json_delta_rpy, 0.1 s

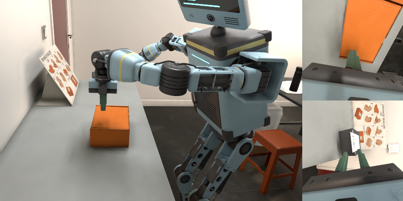R 383 -726 93, 89 33 -32, 30 11 95, 30. L 580 36 155, 0 1 -100, -98 19 0, 0. Base. Camera 689 964 594, -30 -87 -39, -95 29 8

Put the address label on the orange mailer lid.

{"right": {"position": {"x": 9.6, "y": 3.4, "z": -3.1}, "rotation": {"roll": 0.0, "pitch": 0.0, "yaw": -0.5}}}
